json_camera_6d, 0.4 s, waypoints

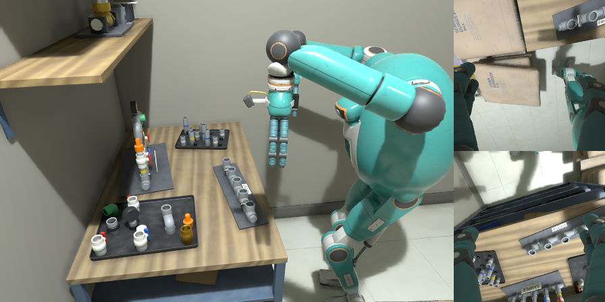R 239 -169 1175, 2 87 49, -13 49 -86, 126, tips 0 -75 146, 12 74 147, -12 74 147. L 124 -13 768, 2 87 49, 13 -49 86, 126, tips 0 75 145, 12 -74 147, -12 -74 147. Base. Camera 745, -3 -87 -49
{"right": {"position": [0.239, -0.169, 1.175], "rotation": [0.991, 0.045, -0.127, -0.133, 0.487, -0.863], "gripper": 0.126, "thumb": [0.000, -0.075, 0.146], "index": [0.012, 0.074, 0.147], "middle": [-0.012, 0.074, 0.147]}, "left": {"position": [0.124, -0.013, 0.768], "rotation": [-0.991, -0.044, 0.126, 0.131, -0.490, 0.862], "gripper": 0.126, "thumb": [0.000, 0.075, 0.145], "index": [0.012, -0.074, 0.147], "middle": [-0.012, -0.074, 0.147]}, "base": [0.000, 0.000, 0.000]}

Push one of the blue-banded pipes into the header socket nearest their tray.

{"right": {"position": [0.238, -0.169, 1.174], "rotation": [0.991, 0.044, -0.127, -0.132, 0.488, -0.863], "gripper": 0.126, "thumb": [0.000, -0.075, 0.146], "index": [0.012, 0.074, 0.147], "middle": [-0.012, 0.074, 0.147]}, "left": {"position": [0.122, -0.013, 0.768], "rotation": [-0.991, -0.043, 0.126, 0.131, -0.491, 0.861], "gripper": 0.126, "thumb": [0.000, 0.075, 0.145], "index": [0.012, -0.074, 0.147], "middle": [-0.012, -0.074, 0.147]}, "base": [0.076, 0.007, 0.217]}
